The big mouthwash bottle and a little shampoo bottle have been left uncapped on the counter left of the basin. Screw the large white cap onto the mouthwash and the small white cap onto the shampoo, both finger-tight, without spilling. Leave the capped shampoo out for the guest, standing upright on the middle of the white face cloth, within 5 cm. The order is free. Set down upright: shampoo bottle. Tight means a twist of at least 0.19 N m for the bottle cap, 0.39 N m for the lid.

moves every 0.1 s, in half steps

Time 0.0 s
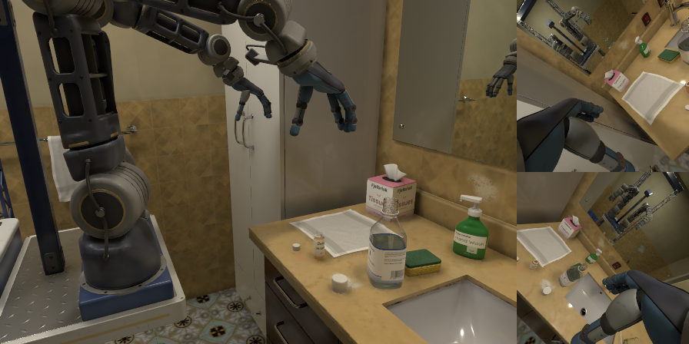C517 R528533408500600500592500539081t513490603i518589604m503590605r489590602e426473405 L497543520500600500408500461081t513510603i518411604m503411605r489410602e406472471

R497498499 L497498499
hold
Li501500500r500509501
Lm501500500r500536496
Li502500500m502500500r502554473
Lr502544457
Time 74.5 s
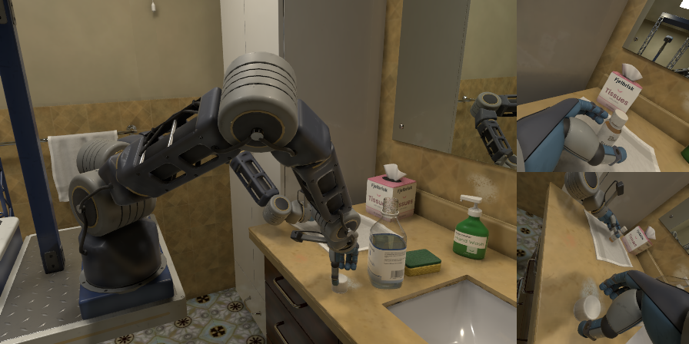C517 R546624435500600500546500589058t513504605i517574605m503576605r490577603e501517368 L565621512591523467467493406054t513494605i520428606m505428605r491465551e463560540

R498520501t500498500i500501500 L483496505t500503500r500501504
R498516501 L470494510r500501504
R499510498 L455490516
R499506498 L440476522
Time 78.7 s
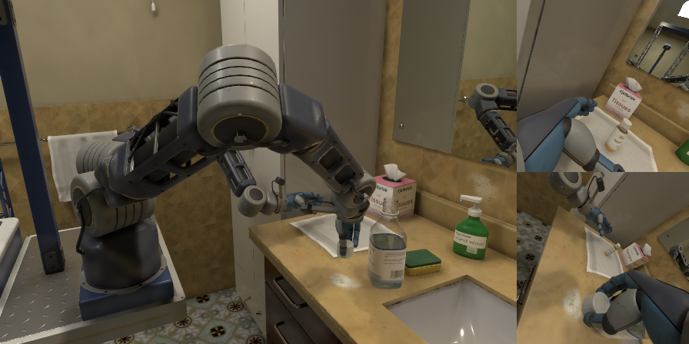C517 R548603436500600499529501596030t513517604i517560606m504560606r490553602e495515362 L546611507593523470470496405081t513526594i517396595m504396596r490395593e453551546

R514394503503468501500 L513490404505494496500
R514394503503468501500 L512490402505494496500
R512396504500470500500 L512490402505494496500e568532444
R514400503500470500500 L511490405505494496500e566534439
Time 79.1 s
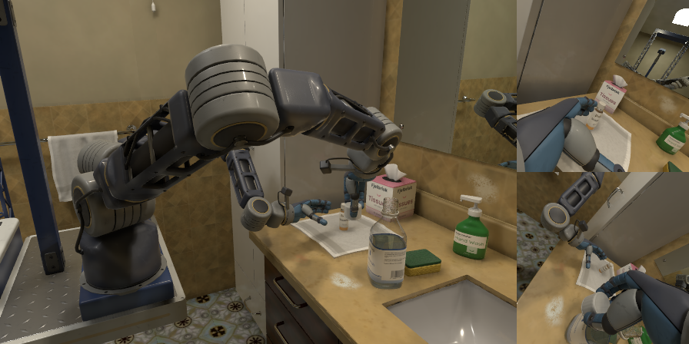C517 R552581437500600500505500600030t513517604i517560606m504560606r490553602e493515359 L549610486594521475474500403081t513526594i517396595m504396596r490395593e468556535

R524418505500466500500 L512490402505494496500
R535442507500464500500 L512490402505494496500
R546472512498464501500 L513492404505494496500
R555494514498464501500 L511490405505496496500
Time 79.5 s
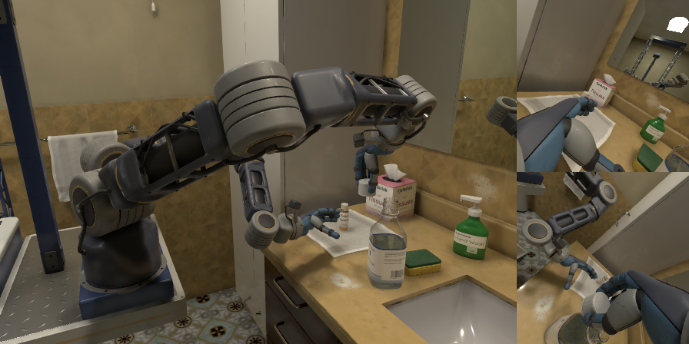C517 R561570439500600500479500598030t513517604i517560606m504560606r490553602e501519366 L552608465596520480479504402081t513526594i517396595m504396596r490395593e482562519

R558504515500464500500 L511490405505496496500e546528417
R555504514500466500500 L511492409505494496500
R547504509500472500500 L508492423505494496500
R535504507499478498500 L504492442
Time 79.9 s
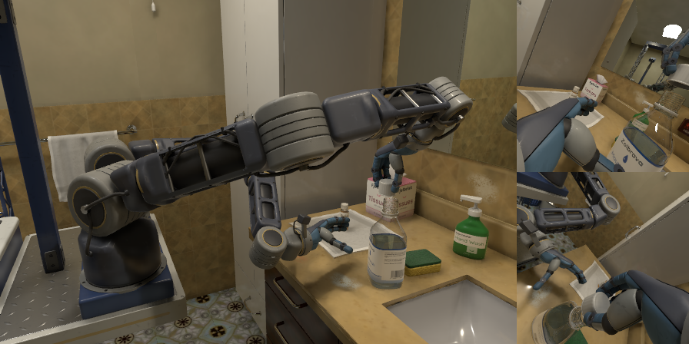C517 R572572441499600500456499590030t513517604i517560606m504560606r490553602e513530382 L555607447597518484483508402081t513526594i517396595m504396596r490395593e491567501

R517500504499488498500 L502494469
R503498503
hold
L497498499
hold
R497496499
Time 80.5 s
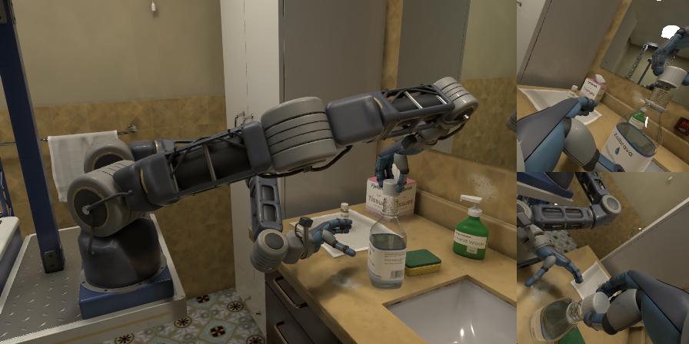C517 R574572442500600500453500588030t513517604i517560606m504560606r490553602e515532387 L555606445597518484483508402081t513526594i517396595m504396596r490395593e492567498

L498498501
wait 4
L498498501
hold
hold
R497500499 L511500500t500495503i500506504m500504503r500506504
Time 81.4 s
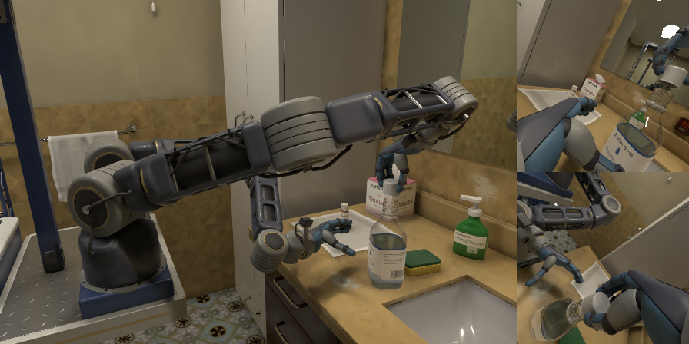C517 R574572442500600500453500588030t513517604i517560606m504560606r490553602e515531387 L555606445597518484483508402081t513526594i517396595m504396596r490395593e492567498

R497502499 L524502497
R496502500 L538506493t500496503i500506504m500504503r500506504
R496502500 L545506493t500498502i500505503m500504503r499505503
R496502500 L546508492m500504503
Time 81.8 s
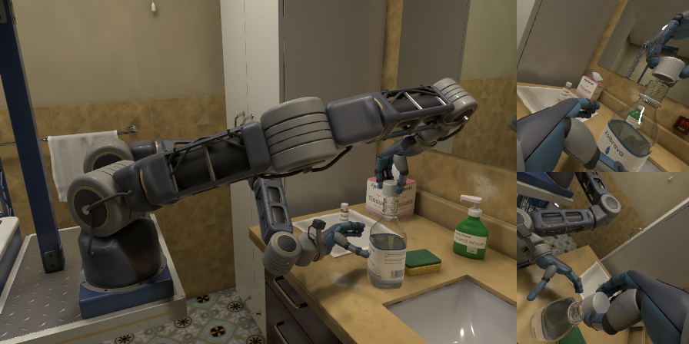C517 R573573441500600500453500588030t513517604i517560606m504560606r490553602e515532386 L563608444597518484483508402081t513521597i517403599m504400599r490402598e493568495

R496502500 L546508490t500498501m500504503r500502501
L540506492t500496502
R497500499 L530502494t500498501i500501501m500501500
R497500499 L514500498t500492503i500505502m500503500
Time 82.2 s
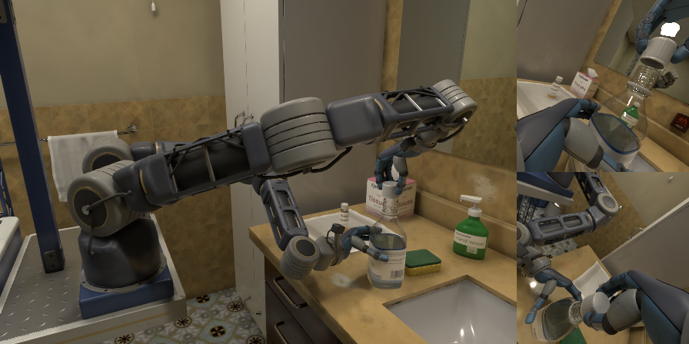C517 R573573441500600500453500588030t513517604i517560606m504560606r490553602e515532386 L572610442597518484483508402081t513518599i517405601m504404602r490404599e494569490

Lt500499501i501500500m499500500
L498498501
Lt500502499m500499500
Lt500497502i500504503m500505503r500505503
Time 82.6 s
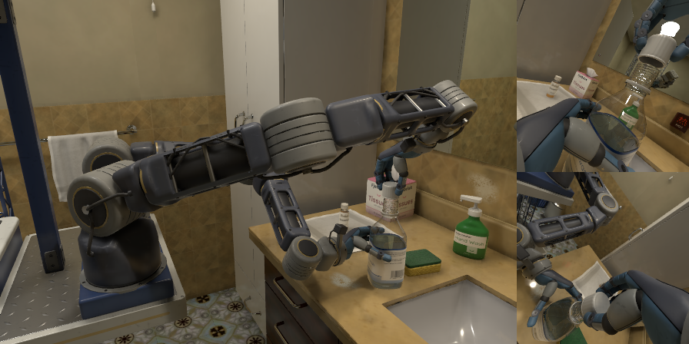C517 R573574441500600500453500588030t513517604i517560606m504560606r490553602e515532386 L573610442597518484483508402081t512516601i518405601m503404602r490404599e494569490

L497498499t500487504i500510504m500512503r500511504
Li500513504m500512503r500512503
Lt500489502i500511502m500510501r500510501
Lt500503499i500507501m500511501r500511500
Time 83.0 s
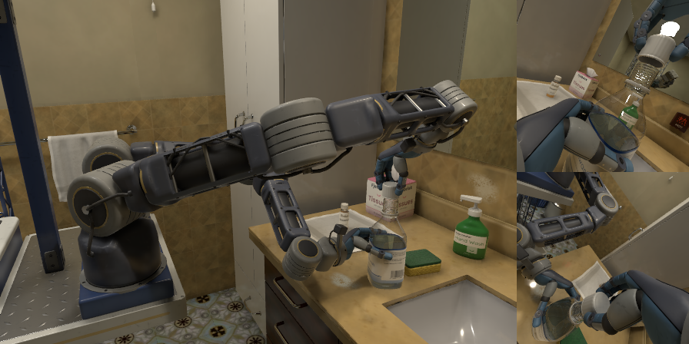C517 R573574441500600500453500588030t513517604i517560606m504560606r490553602e515532386 L573610442597518484483508402076t512505604i518418605m503417605r490416602e494569490

Lt500508497i500506500m500505500r500505500
Lt500507498i500501500m500499500r500505500
Lt500496501i499504501m500501500
Lt500485503i499508501m500504500
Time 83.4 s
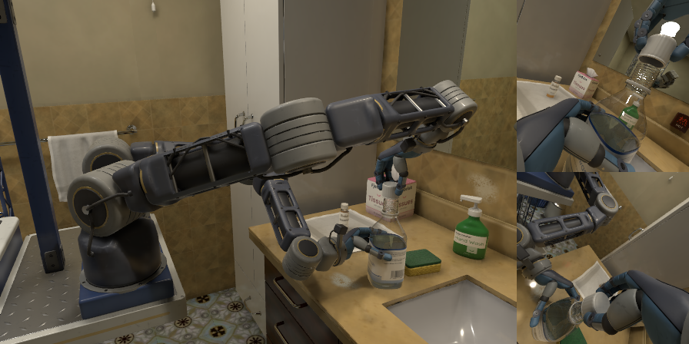C517 R573574441500600500453500588030t513517604i517560606m504560606r490553602e515532386 L573610442597518484483508402078t512511602i518420605m503420605r490423602e494569490

Lt501479503i499513501m500506500r500503500
Lm500506500r500504500
Lt500478504i500519499m500512499
Lm500512499r500504500
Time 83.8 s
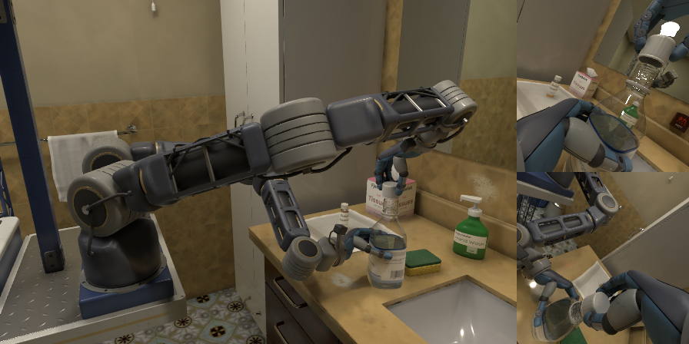C517 R573574441500600500453500588030t513517604i517560606m504560606r490553602e515532386 L573610442597518484483508402069t513505604i517423606m503424606r490425602e494569490

L500498500t500478503r500504500
L500498500i500515499m500508499
hold
hold
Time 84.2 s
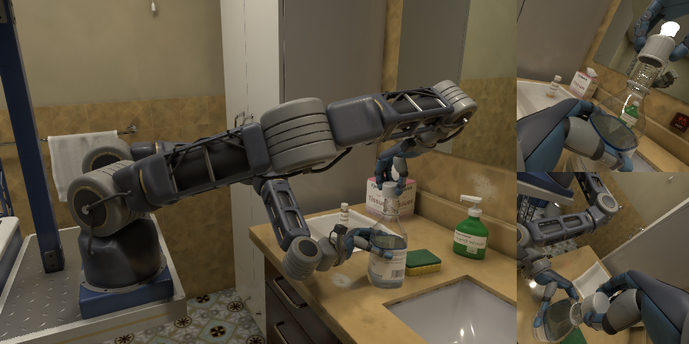C517 R573574441500600500453500588030t513517604i517560606m504560606r490553602e515532386 L573610442597518484483508402066t513504605i518425605m503426606r490427602e494569490

Lr500504500
hold
hold
hold
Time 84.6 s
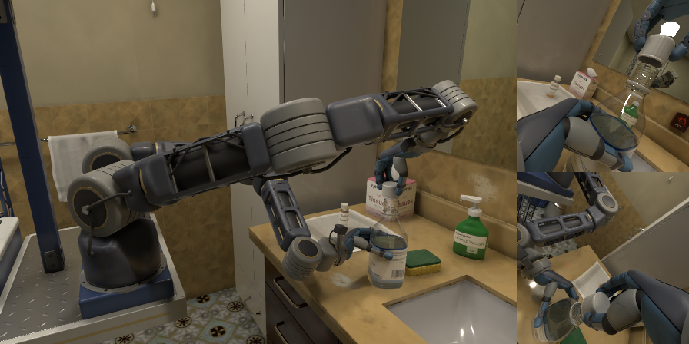C517 R573574441500600500453500588030t513517604i517560606m504560606r490553602e515532386 L573610442597518484483508402066t513504605i518425605m503426605r490427602e494569490

hold
hold
hold
hold
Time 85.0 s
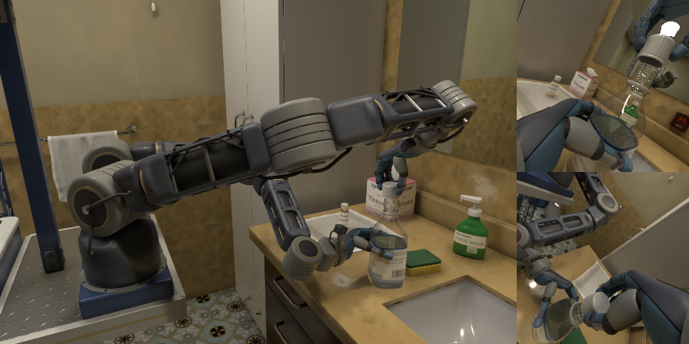C517 R573574441500600500453500588030t513517604i517560606m504560606r490553602e515532386 L573610442597518484483508402066t513504605i518425605m503426605r490427602e494569490

Lt499480502i499515499
hold
hold
R494502500503500490500
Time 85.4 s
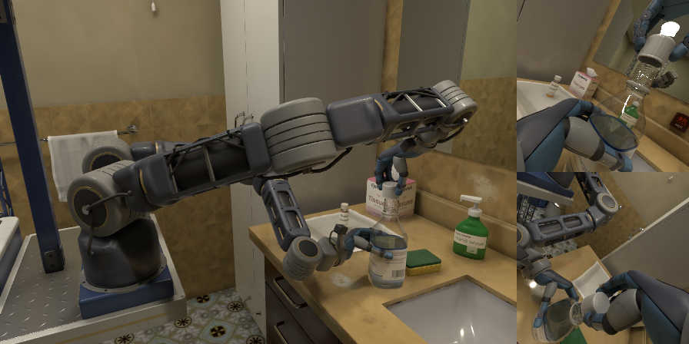C517 R573574441500600500453500588030t513517604i517560606m504560606r490553602e515532386 L573610442597518484483508402066t512504605i517425605m503426605r490427602e494569490

R491504499504500479500
R488504496507500475500
R488506498508498477500
R495504498503500486500
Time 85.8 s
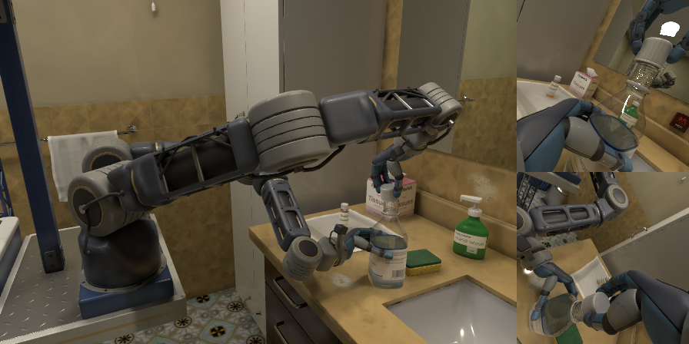C517 R572575441516599504453504588030t513517604i517560606m504560606r490553602e510528376 L573610442597518484483508402066t512504605i517425605m503426605r490427602e494569490

R501500502
R503498503499500503500
R505498502499500507500
R504498500497500514500
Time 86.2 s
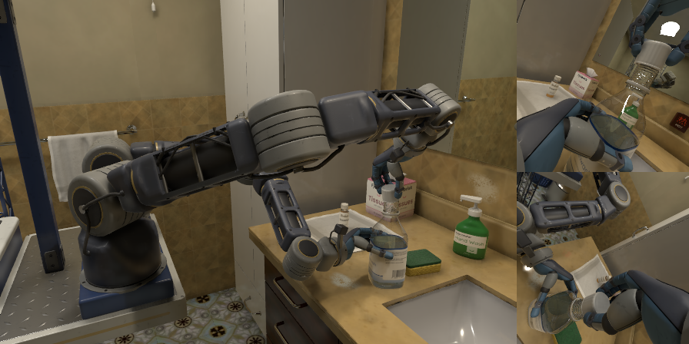C517 R573576441516599504453504588030t513517604i517560606m504560606r490553602e511529377 L573610442597518484483508402066t513504605i517425605m503426605r490427602e494569489

R503500501495500519500 Lt498481502m501507499
R503502501495500519500i500486496m500492497
R501500502496500517500
R500500500498500512500
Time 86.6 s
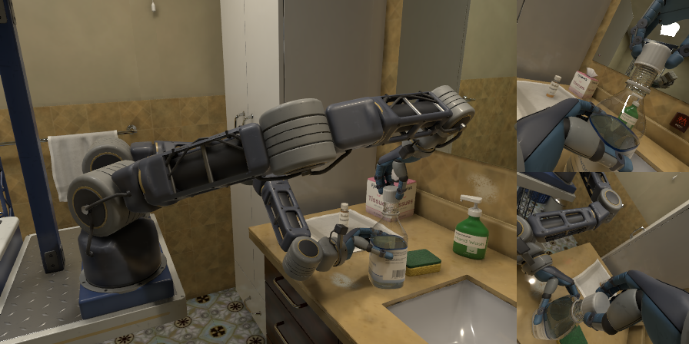C517 R574576441502600501453500588030t513517605i518559606m503560605r490553602e515532385 L573610442597518484483508402066t512505605i517426605m504426605r490428602e494569489

R498502501
hold
hold
hold
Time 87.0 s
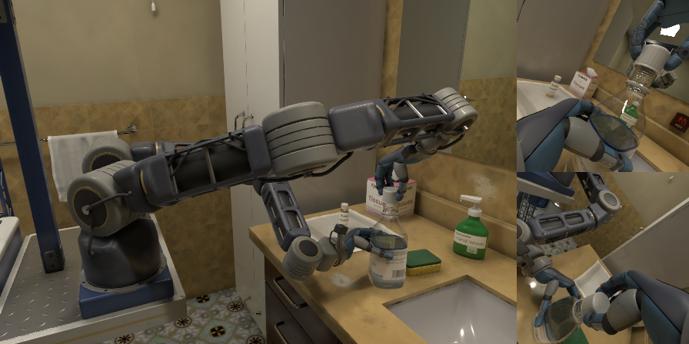C517 R574577441499600500453499588030t513517605i518559605m503560605r490553602e516533386 L573610442597518484483508402066t512505605i517426605m504426605r490428602e494569490

hold
hold
hold
hold
R496504500
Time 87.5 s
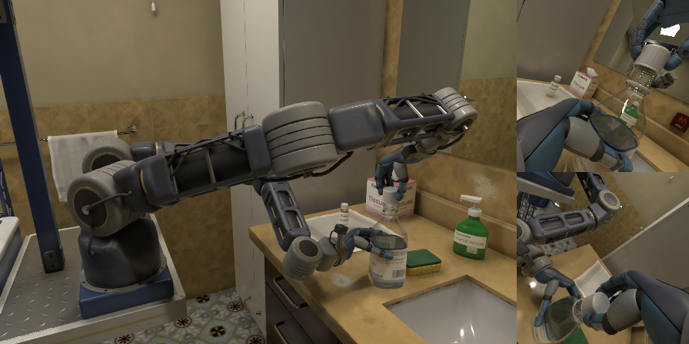C517 R574577441500600500453499588030t513517605i518559605m503560605r490553602e516533386 L573610442597518484483508402066t512505605i517426605m504426605r490428602e494569490

R496510500
R497512499
R497512499
R497512499
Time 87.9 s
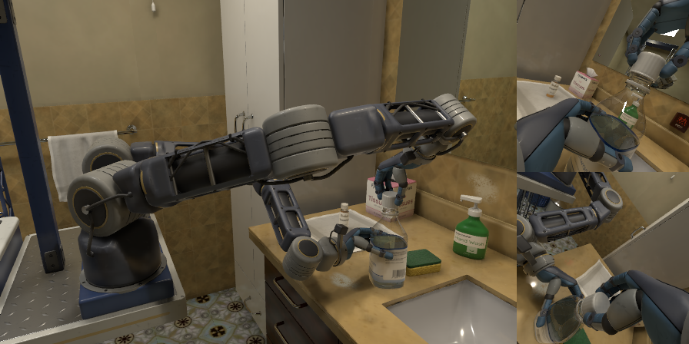C517 R573580441500600500453499588030t513517605i518559605m503560605r490553602e516534385 L573610442597518484483508402066t512505605i517426605m504426605r490428602e494569490

R497510499
R498508501
R498504501500506500500
R498502501498532501500
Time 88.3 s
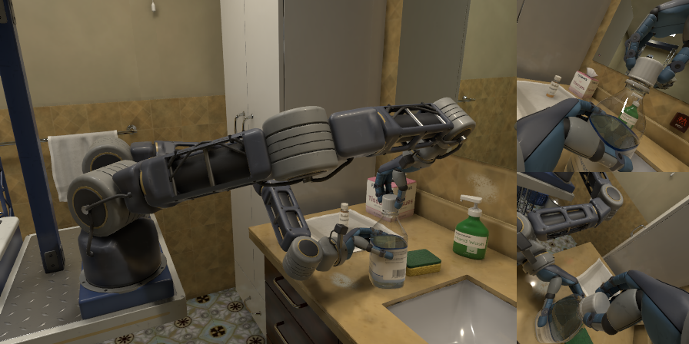C517 R574581441500600500457500590030t513517605i518559605m503560605r490553602e516535384 L573610442597518484483508402066t512504605i517425605m504426605r490428602e494569490

R498502501498564501500e470470441
R496502502500586500500
R496502502502596499500
R498502501500598500500
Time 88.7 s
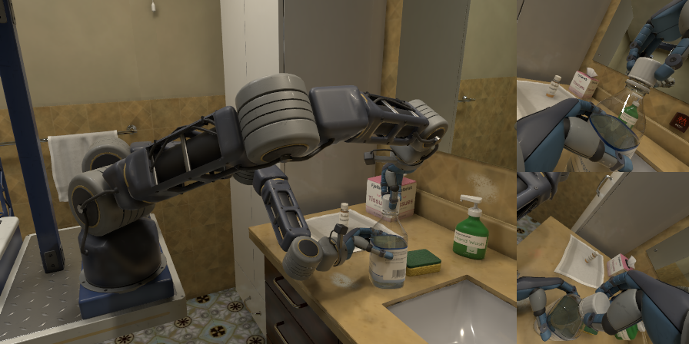C517 R574581441500600500519500598030t512517605i518559605m503560605r490553602e507523372 L573610442597518484482508402066t512504605i517425605m504426605r490428602e494569490

R498502501500598500500
R499504503500596500500
R496506502500592500500 L496498502
R497504499500586500500
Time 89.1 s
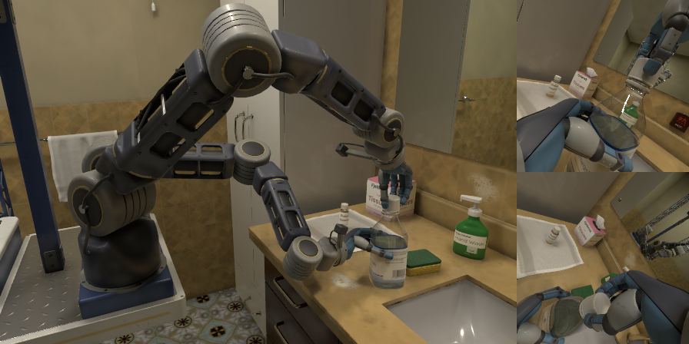C517 R574582442499600500577501563030t511517604i518558605m503560604r490553602e495500384 L573610442597518484482508402066t513504605i517425605m504426605r490428602e494569490

R497504497500578500500t505521494i499488497e460432629
R497504499500572500500e464456625
R497502499500570500500e471472620 Lt498482502i501515500m499507500
R497502499500570500500e475486609
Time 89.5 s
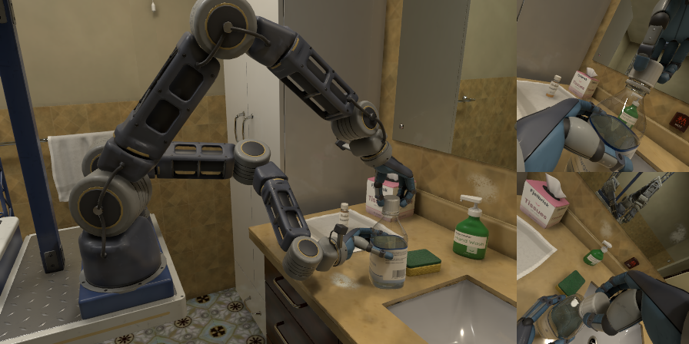C517 R574582441500600501599500515030t513517604i518559605m503560604r490553602e487489409 L573610442597518484482508402066t512505605i518426605m503427606r490428602e494569490

R497504499500574500500
R497502499498584501500e487512605 L498498501
R497502499498594501500
R497502499497600499500
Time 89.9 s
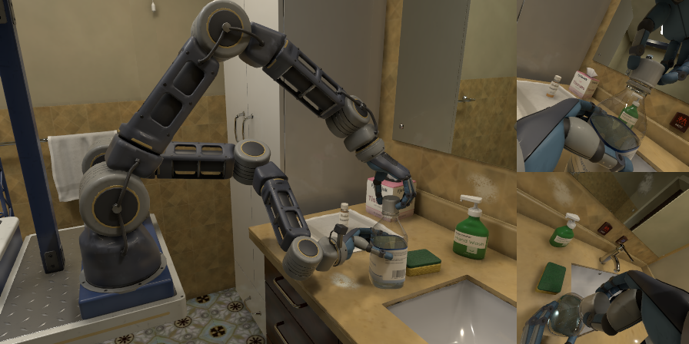C517 R575582441500600501588500453030t514517604i518559605m503560604r490553602e483491430 L573610442597518484483508402066t512505605i519426606m503427606r490428602e494569490

R496502500497598499500
R496502500500590500500t502522495
R496502502500574500500
R496502502500542500500 Lt500481502i499513499m500505499
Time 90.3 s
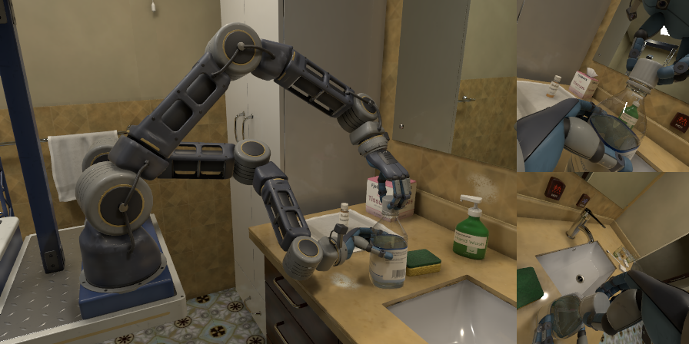C517 R575582441501600500547500412030t513517605i518559605m503560604r490553602e488500442 L573610442597518484483508402066t512505605i519426606m503427606r490428602e494569490

hold
R496502502501504502500
R496502502
hold
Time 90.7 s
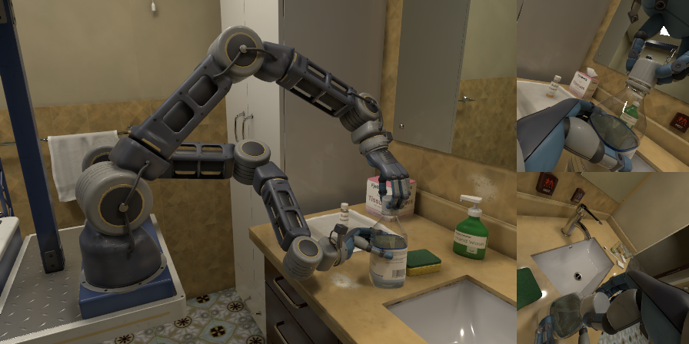C517 R575582441500600500545500410030t513517605i518559605m503560604r490553602e489501443 L573610442597518484483508402065t512504605i518426606m503426606r490428602e494569490

R496502502500500500500t501515497i500491498m500495499
Rt500505500i500497500m500499500 Lt500482502i499515499m500507499r501503500
Rt500499500i500501500m500501500r500501500
Rt500497500i500503500m500503500r500504500
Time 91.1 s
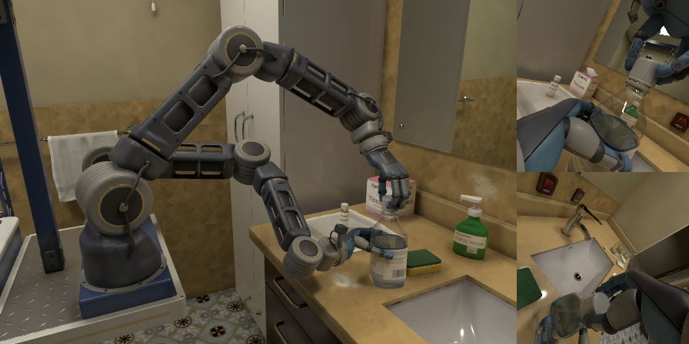C517 R575582441500600500545500410033t513515605i518560606m503561605r490554602e489501443 L573610442597518484483508402065t512504605i518426606m503427606r490428602e494569489

Rt500495500i500506500m500505500r500507500
Rt500490499i499512499m500512500r500511501
Rt500493500i499509500m500508501r500512501
R497498499t500497500i500505500r500510500
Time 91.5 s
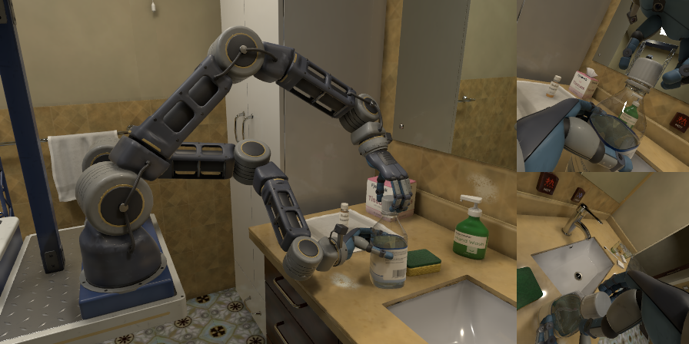C517 R574582441500600500545500410052t513507605i517571605m503571605r490566603e489501443 L573610442597518484483508402065t513504605i518426606m503427606r490428602e494569489

hold
Rt500501500i500499500
R498498501500492500500
R498498501500462500500r500501500
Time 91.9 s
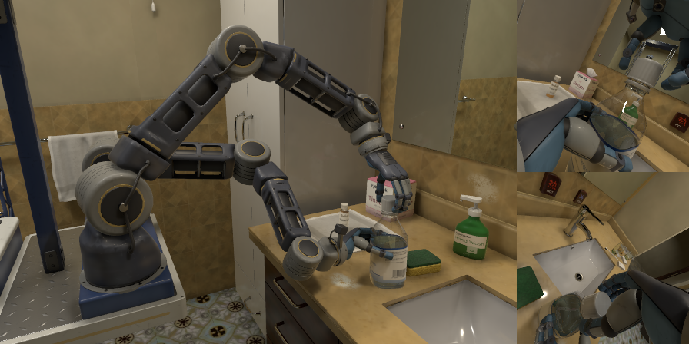C517 R575582441500600500550500413051t513507605i518571605m503571606r490570602e489501443 L573610442597518484483508402065t513504605i518426606m503427606r490428602e494569489

R498498501500432500500
R498496501500412500500
R496496502500402500500
R496498502502408499500
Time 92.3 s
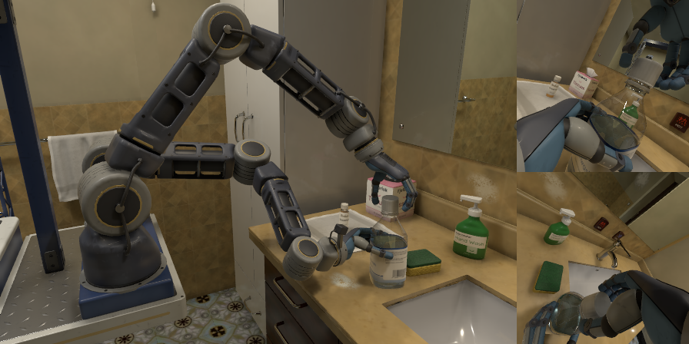C517 R574582441499600500589500455051t513508605i518571605m503571606r490571602e483492434 L573610442597518484483508402065t513504605i518426606m503427606r490428602e494569489

R496498502502416499500
R496498502502420499500
R496498502500426500500
R496498502500430500500e530512384
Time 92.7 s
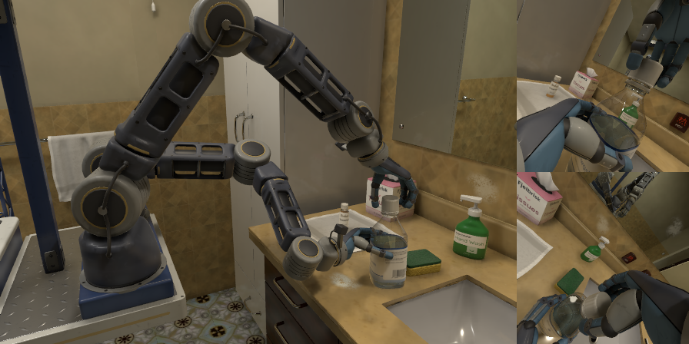C517 R574583442500600499598500520051t513508605i518571605m503571606r490571602e485489414 L573610442597518484483508402065t513504605i518426606m503427606r490428602e494569490

R498498501500430500500e533526379
R497496499502430499500e535540380
R497496499503442501500
R497496499502470499500
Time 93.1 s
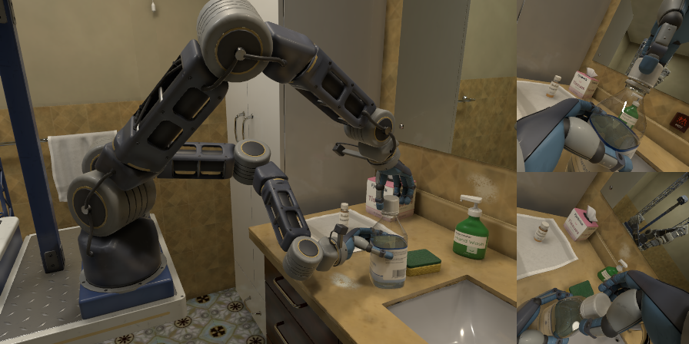C517 R574582442500600500580500560051t513508605i518571605m503571606r490571602e492496390 L573610442597518484483508402065t513504605i518426606m503427606r490428602e494569490

L496498502
hold
R498498501
hold
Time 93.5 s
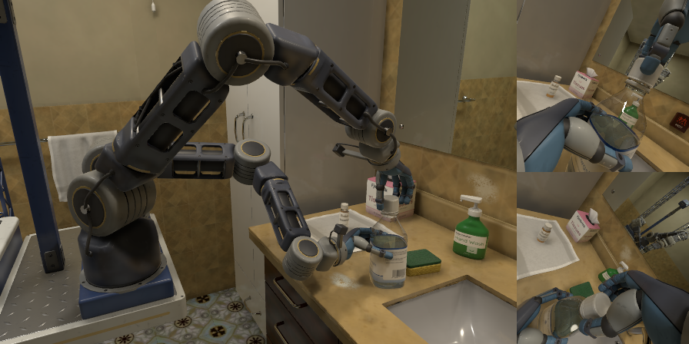C517 R574582442500600500579500561051t513508605i518571605m503571606r490571602e492497388 L573610442597518484483508402065t513504605i518426606m503427606r490428602e494569490

R498498501 L497498499
hold
hold
hold
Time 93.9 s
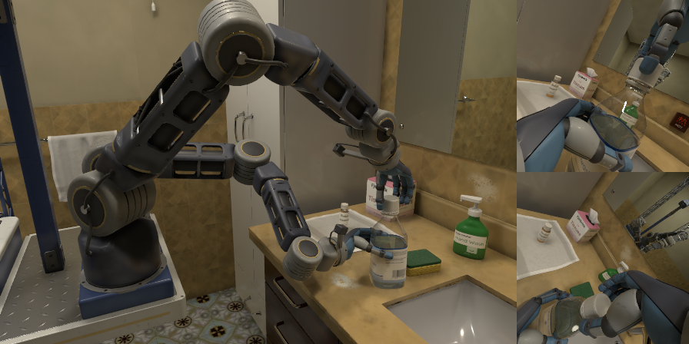C517 R574582442500600500579500561051t513508605i518571605m503571606r490571602e492497388 L573610442597518484483508402065t513504605i518426606m503427606r490428602e494569489

R497496499t500510500i500489500m500489500r500489500
Rt500511500i500488500m500488500r500488500
R498496501t500511500i500488500m500487500r500488500
R498496501t500507500m500494500r500495500
